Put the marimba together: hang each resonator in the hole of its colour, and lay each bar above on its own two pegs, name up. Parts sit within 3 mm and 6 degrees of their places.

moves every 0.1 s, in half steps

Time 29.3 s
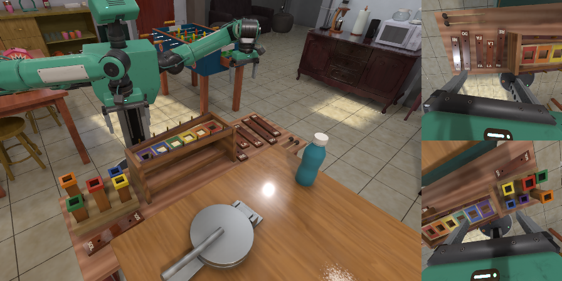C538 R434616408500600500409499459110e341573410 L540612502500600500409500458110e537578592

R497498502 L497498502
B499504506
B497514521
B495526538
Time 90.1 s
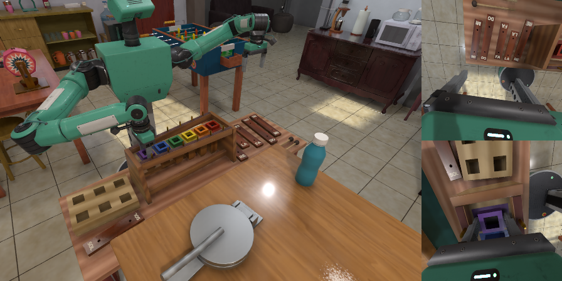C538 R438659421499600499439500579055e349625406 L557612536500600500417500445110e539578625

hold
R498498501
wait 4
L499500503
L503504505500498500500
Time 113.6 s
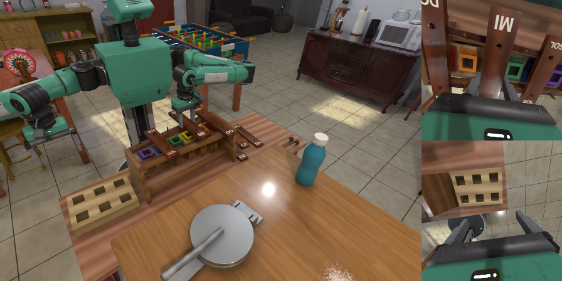C538 R375636393500600500421500438110e294613426 L477643454500600499421500439048e542608517

L500500504
L500498504
hold
hold
L501500502
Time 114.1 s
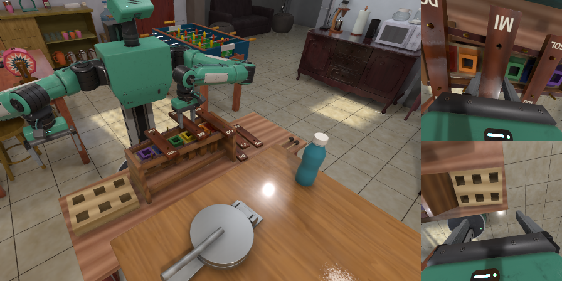C538 R375636393500600500421500438110e294613426 L477644454500600499421500439048e542608518

L504504502
L504506502502500499500
L504506502
L503508501
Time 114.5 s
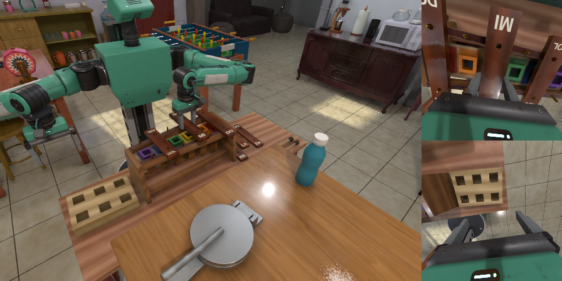C538 R375636393500600500421500438110e294613426 L477645453500600500421500439048e542609517

L502508503
L502508503
L501508502
L501508502
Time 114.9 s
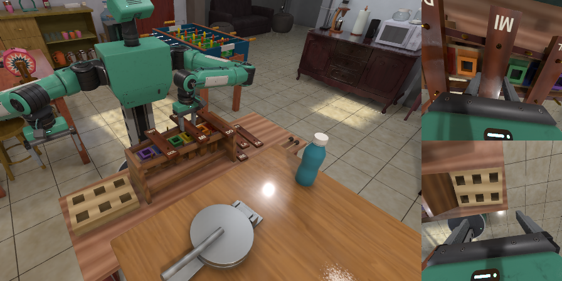C538 R375636393500600500421500438110e294613426 L477648453500600500421500439048e542610518

L499508503
L499508503
L500508504
L500508504
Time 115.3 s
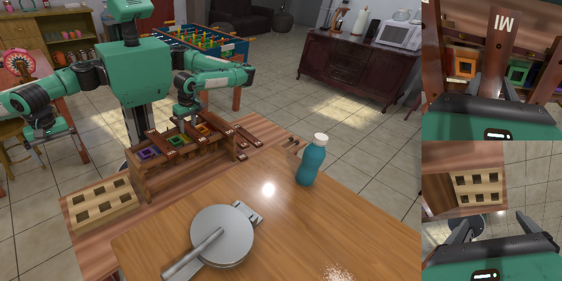C538 R375636393500600500421500438110e294613426 L477650453500600500421501439048e543611518

L501508502
L501508502
L499506503
L499504503
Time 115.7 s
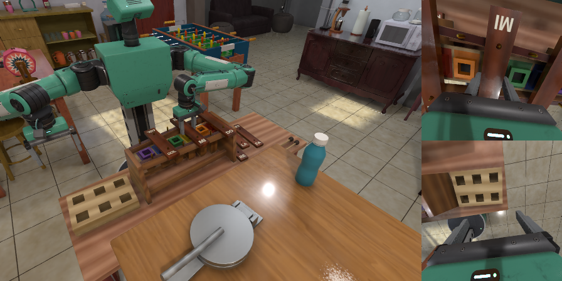C538 R375636392500600500421500438110e294613426 L477652453500600500421500439048e543613518

hold
L502498503
hold
hold
L501500502500498500510
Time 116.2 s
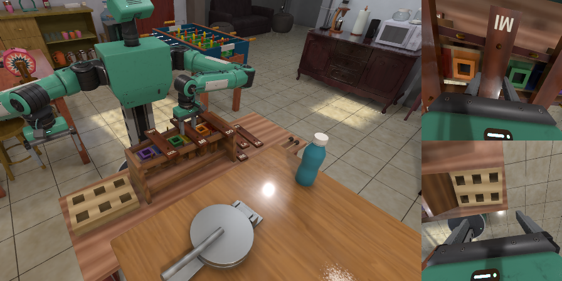C538 R375636393500600500421500438110e294613426 L477653453500600500421500439048e543613518

L501500502500498500506
hold
hold
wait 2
L500488504
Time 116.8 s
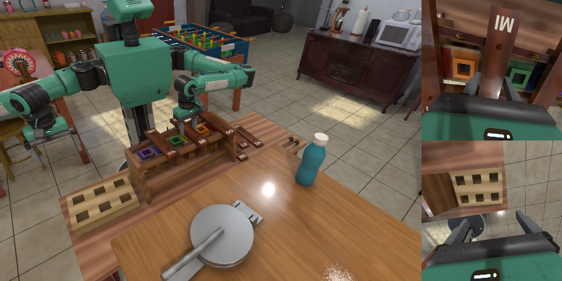C538 R375636393500600500421500438110e294613426 L478653453500600500421500438054e543613518

L500474504
L508456509
L517438518500502500500
L536440530
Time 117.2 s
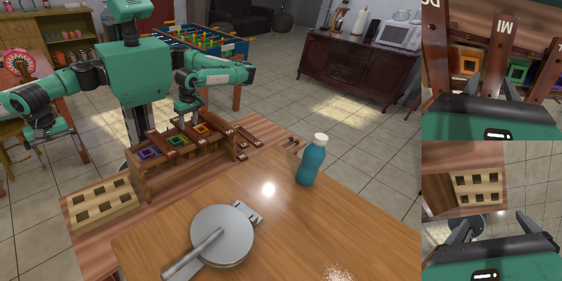C538 R375636392500600500421500438110e294613426 L479644455500600500421501439054e544609519

L553458543
L569482555500502500507
L577502562
L582516566500502500500
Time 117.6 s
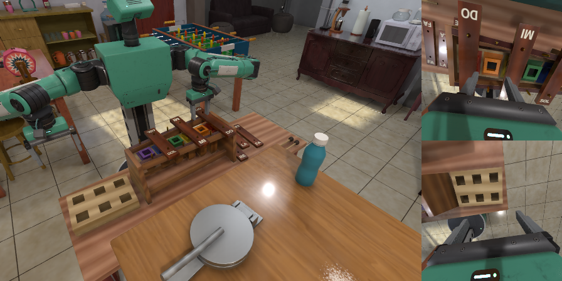C538 R375636393500600500421500438110e294613426 L493639465500600500420500439061e551608534

L582522566
L582522566500502500500
L582520566500504500500
L582520566
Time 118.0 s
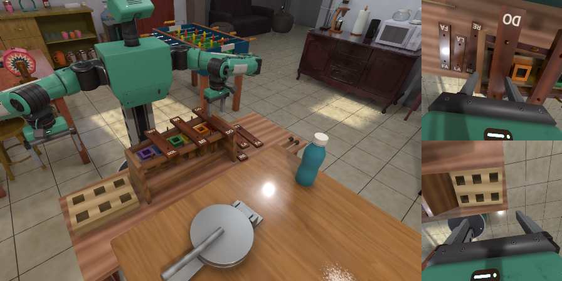C538 R375636393500600500421500438110e294613426 L511644479500600500419500441061e558612556

L581522564502502499500
L581522564
L581520564500502500500
L581520564
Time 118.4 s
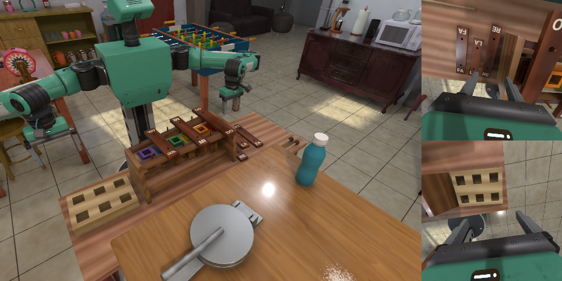C538 R375636393500600500421500438110e294613426 L529649493500600500418500442061e559614578

L579524565500502500500
L577532562
L574544559501502497500
L565558552501504497500
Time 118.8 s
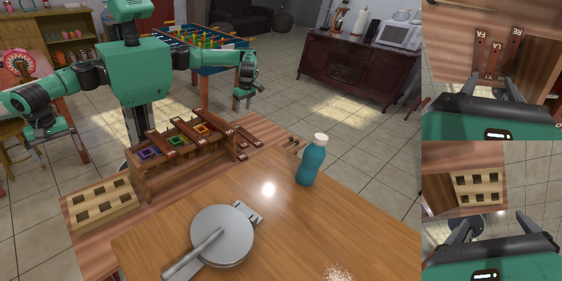C538 R375636393500600500421500438110e294613426 L546657506500600500417500444061e557615597

L556572544
L542586533500502500500
L529594522
L517596513
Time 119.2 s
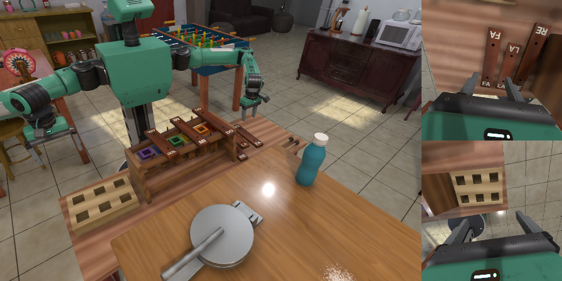C538 R375636393500600500421500438110e294613426 L555672513500600501416500445061e554617606

L506592506
L501578502
L500554500
L498532501
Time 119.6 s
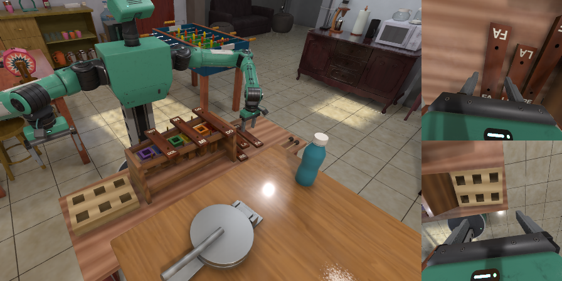C538 R375636393500600500421500438110e294613426 L556692514500600501416500445061e554621606

L499514503
hold
hold
L498498501
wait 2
L500506500
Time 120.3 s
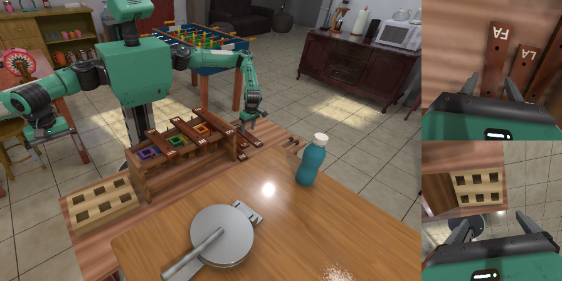C538 R375636393500600500421500438110e294613426 L556694514500600500416500445061e554622606

L500518500
L498530501
L497538499
L497534499
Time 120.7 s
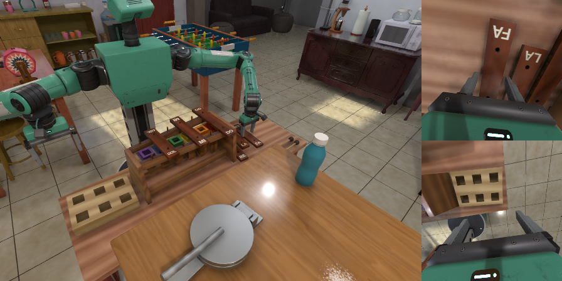C538 R375636393500600500421500438110e294613426 L556700514500600500416500445061e554623604

L498520501
L500506500497500499479
hold
L499498503
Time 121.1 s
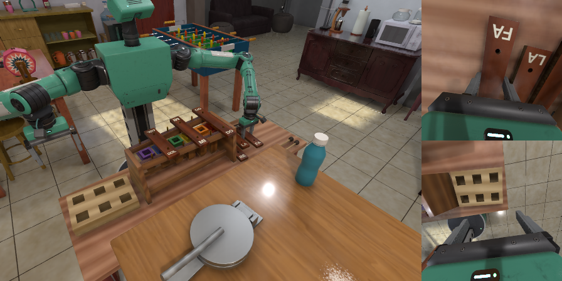C538 R375636393500600500421500438110e294613426 L556703513500600499416500445048e554624604

hold
hold
L498498501500500500491
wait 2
L498490501
L498474501
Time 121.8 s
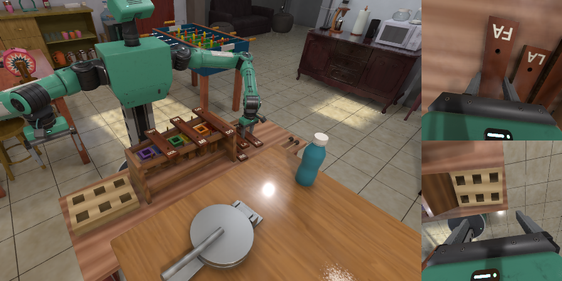C538 R375636393500600500421500438110e294613426 L556702513500600500416500445048e554624604

L501448502
L498420501
L497400499
L496394500
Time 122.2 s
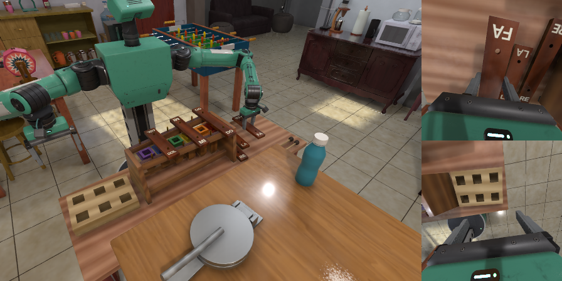C538 R375636393500600500421500438110e294613426 L556685513500600499416500445048e554620606

L491392496
L482394489
L469400479
L456410468
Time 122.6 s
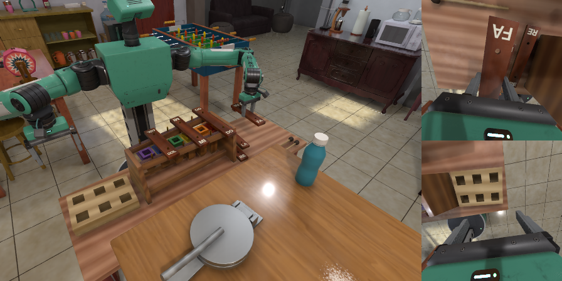C538 R375636393500600500421500438110e294613426 L552665511500600499416500445048e555617604

L443422457
L430436448500498500500
L425452442
L419466440501498502500
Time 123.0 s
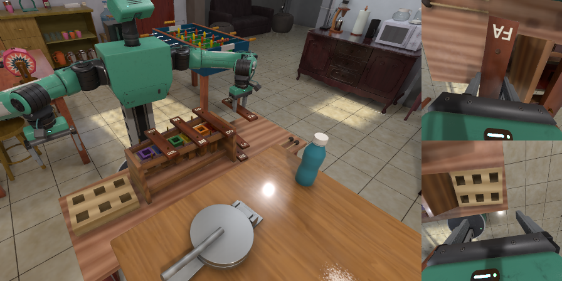C538 R375636393500600500421500438110e294613426 L536650498501600500417500444048e558618588

L418472439
L417474437500498500500
L414476436
L415476438500498500500
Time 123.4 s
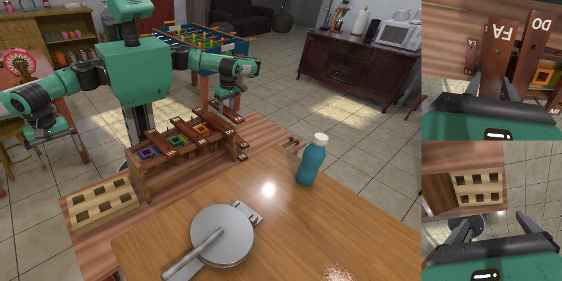C538 R375636393500600500421500438110e294613426 L518645484500600500418501443048e559619566

L417476437500496500500
L418476439
L417476437498498501500
L417476440498498501500
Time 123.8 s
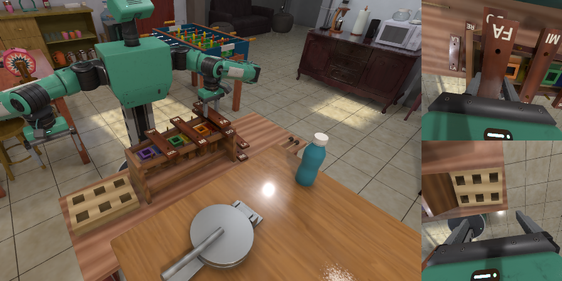C538 R375636393500600500421500438110e294613426 L503641472500600501419501441048e554618542

L417476440
L417476440500498500500
L417476437
L417480437498498501500
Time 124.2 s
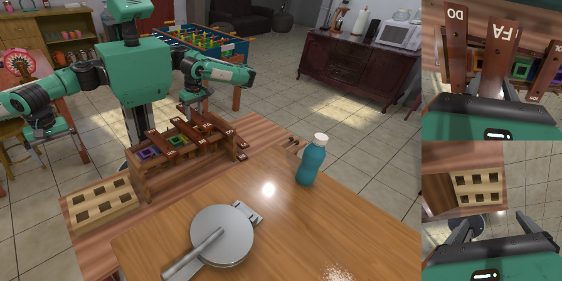C538 R375636392500600500421500438110e294613426 L482636456501600501420501440048e544614520

L418490439498498501500
L420502442
L433516453
L456530468
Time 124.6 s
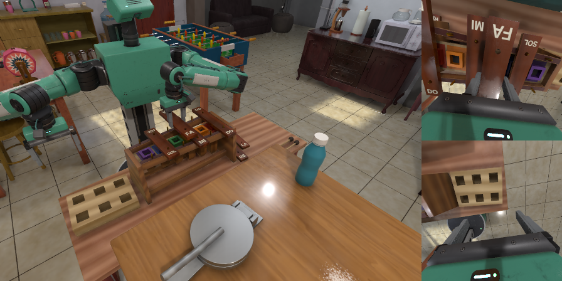C538 R375636392500600500421500438110e294613426 L467637445501600501421501439048e532613505

L476536482
L490530494
L498520501500498500500
L499510503
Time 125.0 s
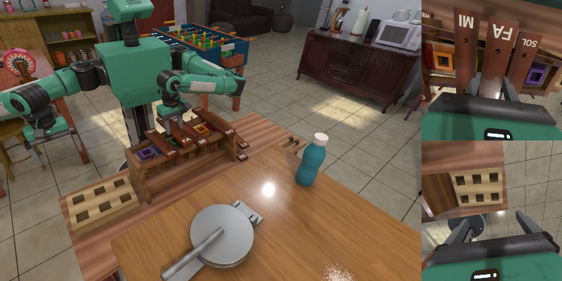C538 R375636393500600500421500438110e294613426 L464644442500600501421501439048e529617502

hold
hold
L502498503
hold
hold
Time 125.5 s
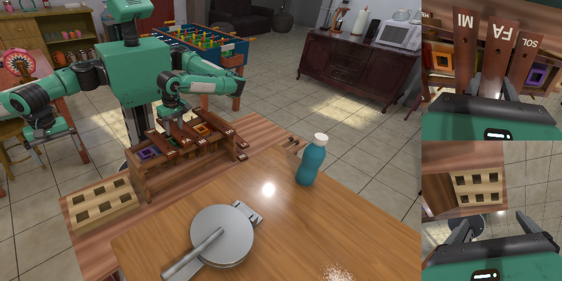C538 R375636393500600500421500438110e294613426 L464645442500600501421501439048e529617502

L501498502
L504502502498500501500
L504506502
L504506502497500499500
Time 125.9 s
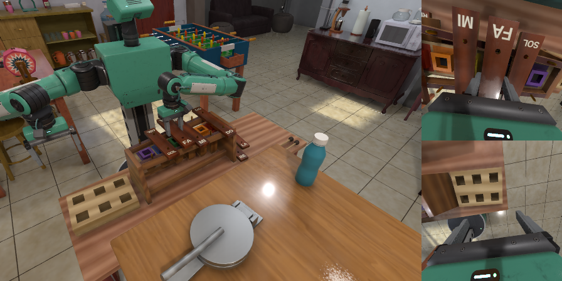C538 R375636393500600500421500438110e294613426 L465646442500600500421500439048e530618503

L502506503
L502506503
L501508502
L501508502
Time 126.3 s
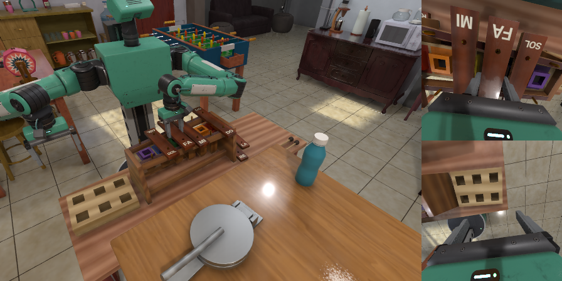C538 R375636393500600500421500438110e294613426 L465648442501600499421500439048e530619503

L499506503
L500506504
L500508504
L499508503
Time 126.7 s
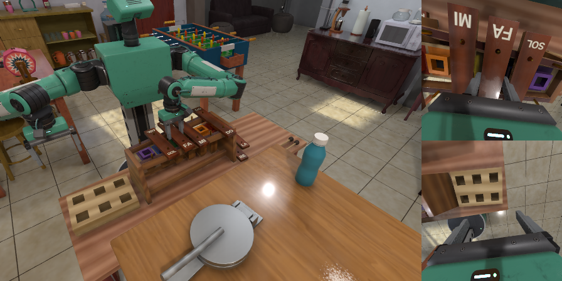C538 R375636393500600500421500438110e294613426 L465650442501600499421500439048e530620504

L499508503
L501506502
L501506502
L499506503
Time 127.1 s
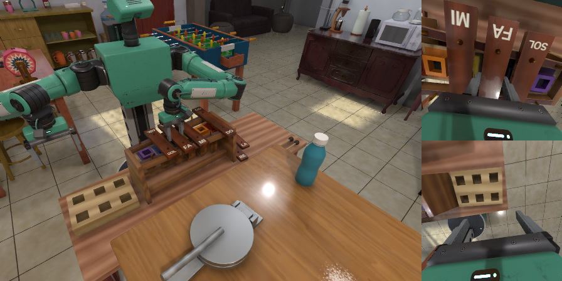C538 R375636393500600500421500438110e294613426 L465652442501600499421500439048e530621504

hold
hold
L502500503500500500510
L501500502500500500506
hold
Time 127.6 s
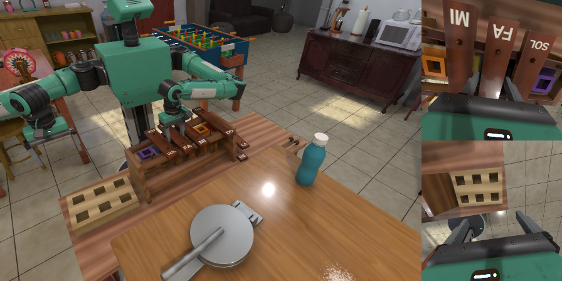C538 R375636393500600500421500438110e294613426 L465653442501600499421500439054e530622504

hold
L500498504
hold
hold
hold
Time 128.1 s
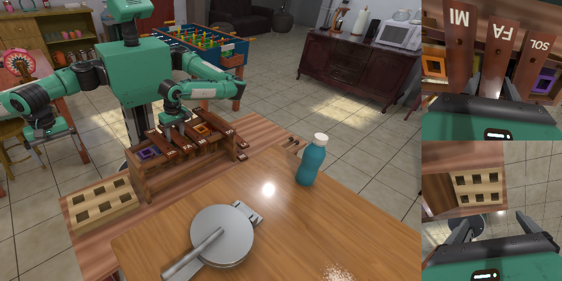C538 R375636393500600500421500438110e294613426 L465653442501600499421500439054e530622504

L501490502
L502472503
L509450511
L522432522
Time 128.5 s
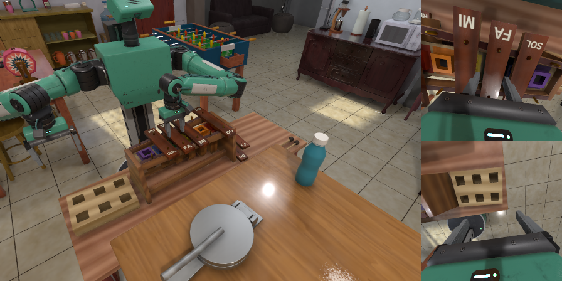C538 R375636392500600500421500438110e294613426 L466646443501600499421500439054e531619504

L540434537500502500500
L559452554
L573476566500502500505
L582496573500504500500
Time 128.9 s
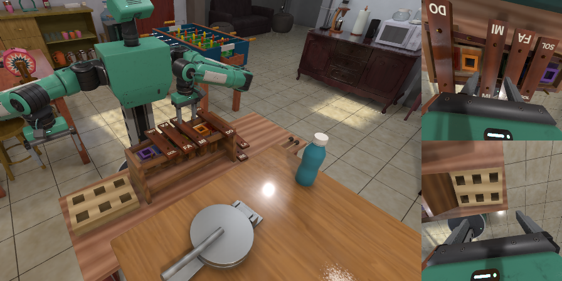C538 R375636393500600500421500438110e294613426 L479637454500600499420500440059e539615514

L584506576
L584510576500504500500
L583508575
L583508575503502501500
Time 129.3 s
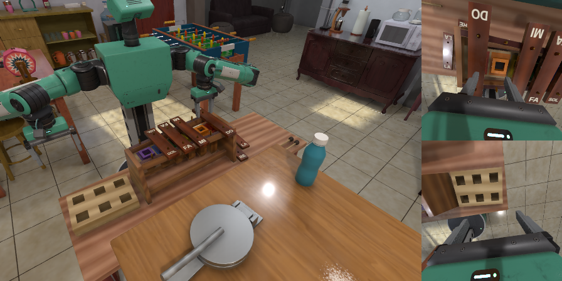C538 R375636393500600500421500438110e294613426 L497639470500600499419499442059e551619535

L583508575503504501500
L584510576
L584510576500502500500
L581510576500504500500
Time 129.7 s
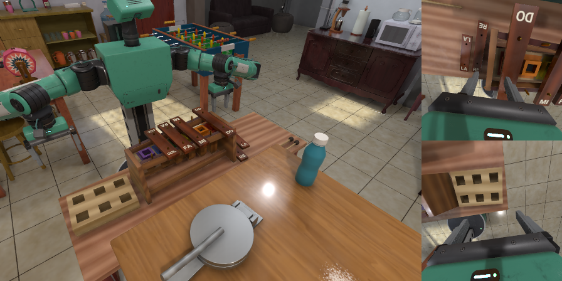C538 R375636393500600500421500438110e294613426 L515642486499600499417499444059e558620559

L580516574
L579526572502502499500
L575542565502504499500
L566560559
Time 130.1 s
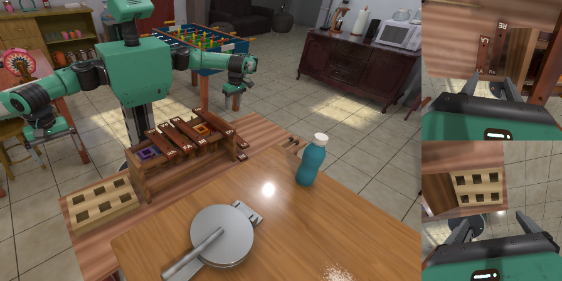C538 R375636393500600500421500438110e294613426 L530647499499600500416499446059e558621584

L552578546499502498500
L535594533499502498500
L521602520500504500500
L510606510
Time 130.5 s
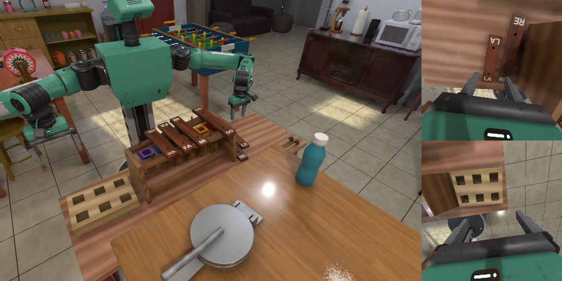C538 R375636393500600500421500438110e294613426 L539667507499600500415499448059e556623598

L502606503
L498602501
L498586501499502498500
L499562503
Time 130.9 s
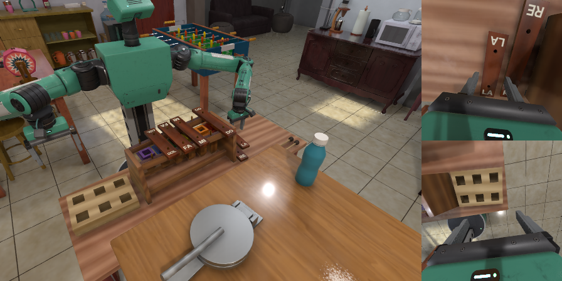C538 R375636393500600500421500438110e294613426 L539689507500600500414500449059e554629599

L500536500
L498518501
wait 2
L501498502
hold
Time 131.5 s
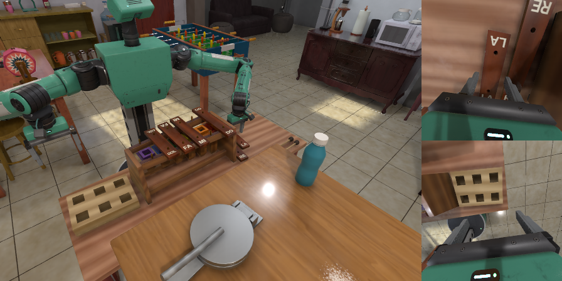C538 R375636393500600500421500438110e294613426 L539695507500600500414500449059e554631599

hold
L498506501
L498518501500498500500
L498528501
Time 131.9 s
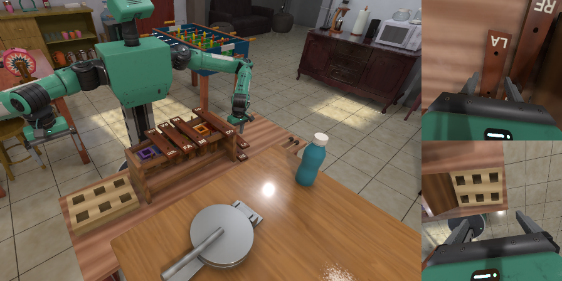C538 R375636393500600500421500438110e294613426 L539697507500600500414500448059e554631599

L498534501
L500530500500500500500
L501518502
L499506503500500500481
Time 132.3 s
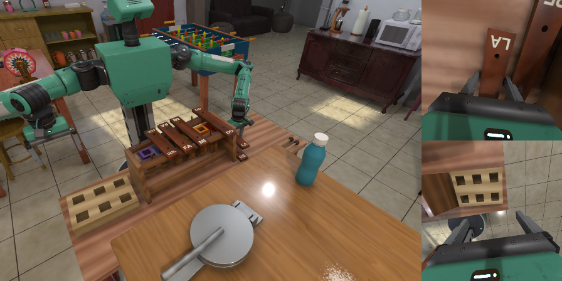C538 R375636393500600500421500438110e294613426 L539703507500600500414500448059e554634598

L499500503
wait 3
L500498500500500500491
hold
hold
L499498503
